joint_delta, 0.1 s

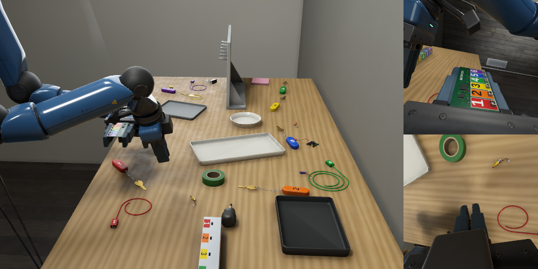R joints -20 27 79 12 -91 19, 600 27 109, 17 29 -94, 8 -96 -28, 8. L joints 7 9 75 89 -97 84, 479 40 142, 0 -100 0, -100 0 0, 37. Torso joints 705. Base. Camera 766 -939 617, -6 91 -42, 100 6 -1

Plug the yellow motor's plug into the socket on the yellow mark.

R477536419429538369501 L500500500500500500489 B500500500
